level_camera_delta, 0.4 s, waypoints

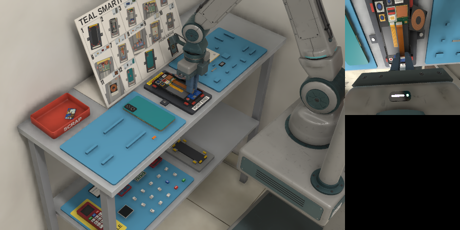R 102 1091 1281, 0 100 -1, 63 1 78, 13. Base. Camera 1134, 3 69 72, 100 -4 0

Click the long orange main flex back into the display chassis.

R499507502500500500496 B500500500
